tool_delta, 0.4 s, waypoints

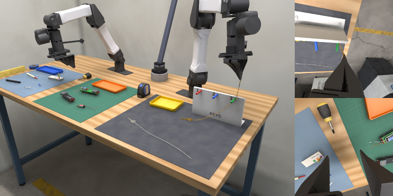R -428 392 1345, 9 100 2, 65 -4 -76, 75. L 334 307 870, 5 97 -23, 77 -19 -61, 0. Camera 505, -1 41 91, 100 1 0

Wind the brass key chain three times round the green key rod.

R500500500 L495461505505502499500
